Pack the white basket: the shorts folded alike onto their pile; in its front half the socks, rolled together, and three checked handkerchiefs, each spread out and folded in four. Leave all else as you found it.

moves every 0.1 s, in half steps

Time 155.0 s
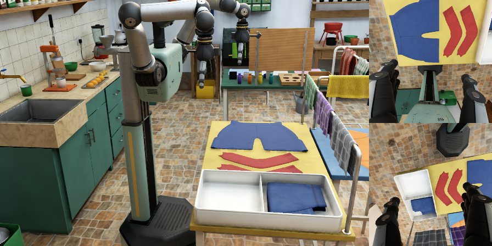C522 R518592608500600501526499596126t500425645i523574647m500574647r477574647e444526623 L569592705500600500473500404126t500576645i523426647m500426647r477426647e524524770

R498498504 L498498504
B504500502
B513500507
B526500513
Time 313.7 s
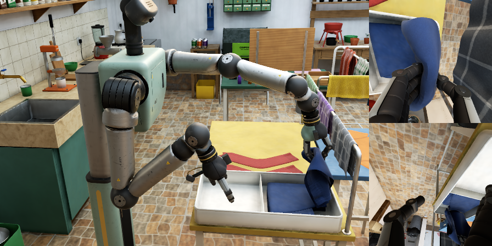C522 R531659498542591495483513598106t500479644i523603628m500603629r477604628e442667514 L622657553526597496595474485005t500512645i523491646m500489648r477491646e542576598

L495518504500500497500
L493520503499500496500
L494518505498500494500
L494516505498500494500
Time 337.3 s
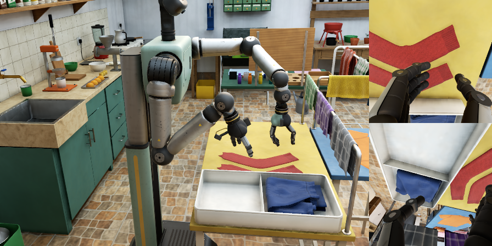C522 R559659574542591495483513598106t500479644i523603628m500603629r477604628e470667589 L608681642501600499598499482054t500562645i523491647m500490647r477490647e579576703

hold
hold
hold
Rt500496502i500499502m500499500r500498502
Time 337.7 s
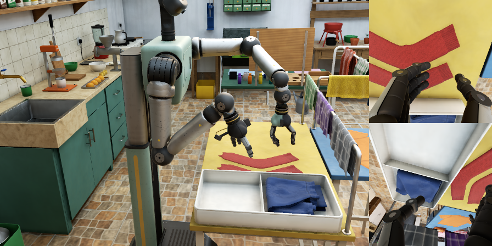C522 R559659574542591495483513598106t500479644i523603628m500603629r477604628e470667590 L608681642501600500598499482054t500562645i523491647m500490647r477490647e579576703

Rt500482506i500491507m500492506r500491507
Rt500466506i500481514m500483512r500481514
Rt500453501i500474516m500478513r500475516
Rt500462497i500478512m500485508r500478512
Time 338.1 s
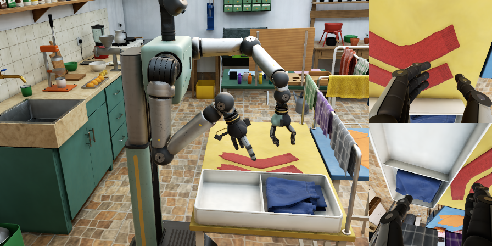C522 R559659574542591495483513598118t500444650i523583642m500580645r477584643e470667590 L608681642501600500598499482054t500562645i523491647m500490647r477490647e579576703

Rt500475495m500493503
Rt500486496m500501499
Rt500492497i500498501m500504497
Rt500497498i500498500m500501497 Lt500497500i500496500m500497500r500497500
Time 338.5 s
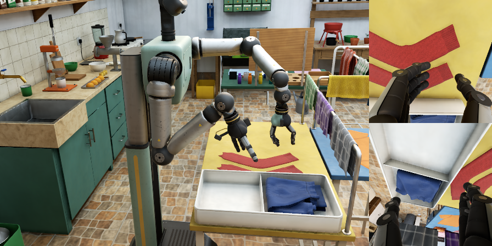C522 R559659574542591495483513598126t500425646i523574646m500573649r477574647e470667590 L608681642501600500598499482054t500562645i523491647m500490647r477490647e579576703

R509498508503508500500t500503499i500495500m500498497r500496500 L481498505500502500500t500488500i500487500m500487500r500487500
R525500518507518502500t500507500i500492500m500493498r500493500 L453498509500506500500t500485500
R536502525510526502500t500509500i500491500m500492498r500490500 L439498510500508500500t500484500
R540502527511528501500t500511500i500490500m500491499r500490500 L436500510500508500500t500486500
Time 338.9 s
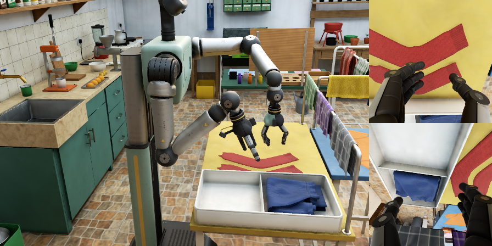C522 R565660578540592494497508600114t500433645i523564647m500565647r477565647e474666586 L599681643501600500597498478051t500547645i523479647m500478647r477478647e579576707

R540504527511528501500t500509500i500490500m500490500r500489500 L437500507501510502500t500487500i500498500
R538506528511528501500t500507500i500489500m500490500r500489500 L437502507501510502500t500489500
R538508528511526501500t500506500i500489500m500489500r500489500 L441502506498508501500t500489500
R538508528511526501500t500506500i500488500m500489500r500489500 L444502507498508501500t500488500
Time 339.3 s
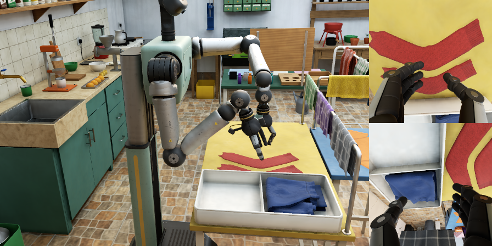C522 R574662584537593494518499598093t500442646i523552647m500552647r477552647e483665583 L586681645501600499596499471040t500535645i523478647m500477647r477478647e580576710

R539510530511528501500t500507499i500488500m500489500r500489500 L445500505501508502500
R538510531511528501500t500508499i500488500m500488500r500489500 L451500503501508502500t500497499i500502500m500502500r500502499
R538510531511526504500t500508499i500488500m500488500r500489500 L453502502500508500500t500498500i500499500m500501500r500500499e500496497
R538512531509524505500t500509500i500488500m500488500r500489500 L456504502500508500500t500496500i500499500m500499500
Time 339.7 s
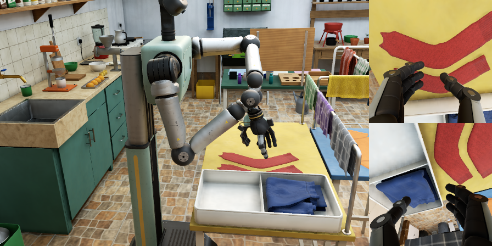C522 R582664589534594494536493593074t500449645i523539647m500540647r477541647e492664582 L576682645501600500594499466033t500529645i523478647m500478647r477479646e580576710

R538514531507524505500t500510500i500488500m500488500r500488500 L460504501500508500500t500495499i500501500m500501500r500501500
R539516533506524508500t500510500i500488500m500488500r500488500 L459506500501508502500t500491498i500504499m500504499r500504500
R538518531506524508500t500510500i500494500m500489500r500488500 L459508500501506502500t500499500i500501500m500500499r500499501
R538522534506524508500t500510500i500495500m500495500r500494500 L459510497500506500500t500500501i500499500m500499500
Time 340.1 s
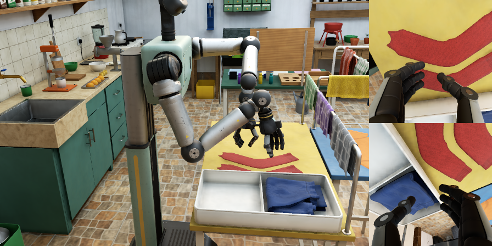C522 R592669597526596493555491583048t500460645i523526647m500525647r477526647e502661583 L567684645500600500592500460026t500523644i523479646m500480646r477479647e579577708

R538526534506522508500t500511500i500496500m500496500r500495500 L461512496500506500500
R538530534506522508500t500512500 L461514493498506501500t500501500r500499500
R536532532506522508500i500499500m500499500 L464516493498506501500
R538534534506522508500t500509498i500494499m500494499r500495499 L463518492500506500500
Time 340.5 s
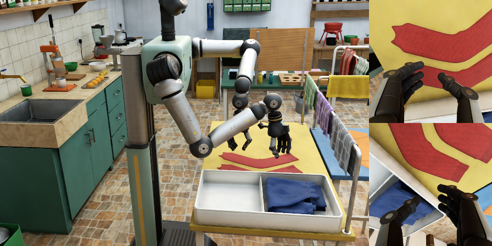C522 R601676605518598494569492572034t500471645i523523647m500523647r477522647e511658587 L558687643500600500590500456029t500524645i523478647m500478646r477478647e579580705

R539536536506524508500t500501500i500499500m500499500r500500499 L464520490500506500500
R537540537505524509500t500503500r500501500 L468522489500508500500
R536542535505522509500i500502500r500502500 L470522488500508500500
R536544535506522508500 L469524487500506500500
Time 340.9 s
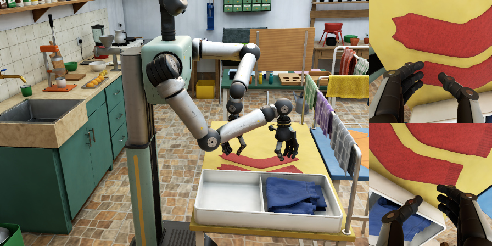C522 R609686613509599495581495558029t500475645i523522646m500522647r477522647e519654595 L552693640500600500587500451029t500525645i523478647m500478646r477478647e578584699

R537546537506522508500i500501500m500501500 L472524487500506500500
R537546537505522506500t500501500 L475526484499506498500
R537548537505524506500 L477528485499506498500
R536550535506524508500 L479528483500506500500
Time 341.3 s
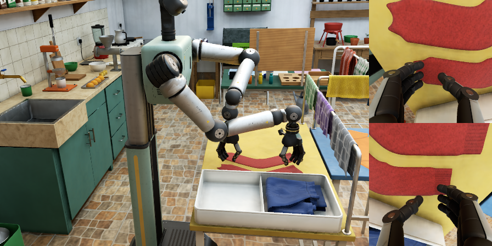C522 R618697621502600499591499542029t500476645i523522646m500522647r477522647e528648605 L546699637500600500585500447029t500525645i523478647m500478646r477478647e576589693

R525538528505516506500 L484520487500504500500e492510478
hold
R498500501
hold
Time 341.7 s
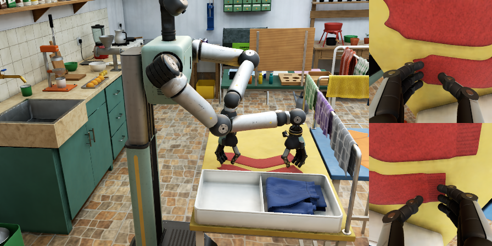C522 R620701623500600500593500537029t500476645i523522646m500522647r477522647e532644610 L545701636500600500584500446029t500525645i523478647m500478646r477478647e575591690

hold
hold
hold
L500500500
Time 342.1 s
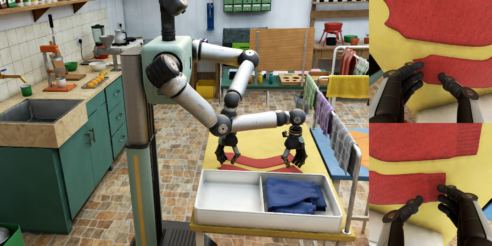C522 R620701623500600500593500538029t500476645i523522646m500522647r477522647e532644610 L545701636500600500584500446029t500525645i523478647m500478646r477478647e575591690

hold
hold
L497500500
R498504501 L497504500
R498512501 L497510500
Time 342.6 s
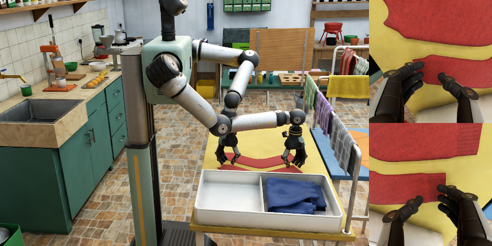C522 R620701623500600500593500538029t500476645i523522646m500522647r477522647e532644610 L545701635500600500584500446029t500525645i523478647m500478646r477478647e575591690

R497514500 L497514500
R497512500 L497512500
R497514500499502498500 L498512501500502500500
R496514501 L498512501
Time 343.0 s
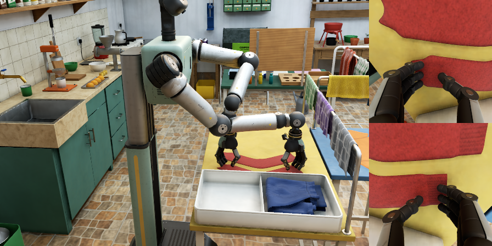C522 R620705623500600500593500537029t500476645i523522646m500522647r477522647e532645611 L545705635500600500584500445029t500525645i523478647m500478646r477478647e575593690

R496514501 L498512501
R497512500 L498510501
L497506500
hold
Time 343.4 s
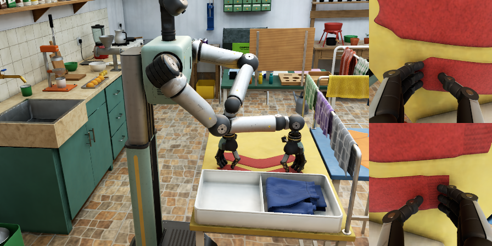C522 R620708623500600500593500537029t500476645i523522646m500522647r477522647e531645611 L545707635500600500584500445029t500525645i523478647m500478646r477478647e574595689

R498498501
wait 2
R497500500 L498500501
hold
R497500500 L498500501
hold
L498502501
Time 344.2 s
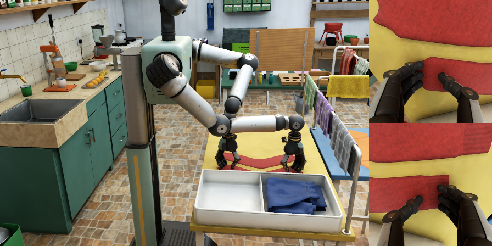C522 R620708623500600500593500537029t500476645i523522646m500522647r477522646e531645611 L545707635500600500584500445029t500525645i523478647m500478646r477478647e574595690

hold
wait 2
R497500500t500503500i500497500m500497500r500497500 L500500500t500497500i500503500m500503500r500504500
R496500498t500505500i500496500m500495500r500495500 L502500499t500495500i500505500m500505500r500505500
R493500498i500496500 L503500497r500505500
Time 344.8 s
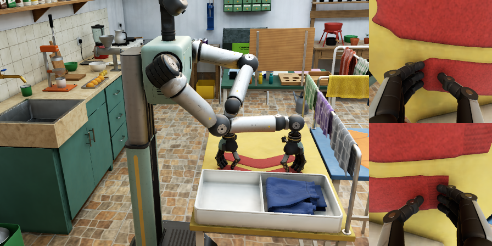C522 R620708623500600500593500537025t500477645i523520646m500520647r477520646e531645611 L545708635500600500584500445025t500523645i523480647m500480646r477480647e574595690

R493500498t500505500i500496500m500495500r500495500 L502500496t500495500i500505500m500505500r500505500
R493500498t500505500i500496500m500495500r500495500 L502500496t500495500i500505500m500505500r500505500
R493500498t500505500i500496500m500495500r500495500 L502500499t500495500i500505500r500505500
R493502498t500505500i500496500m500495500r500495500 L502500499t500495500i500505500m500505500r500505500
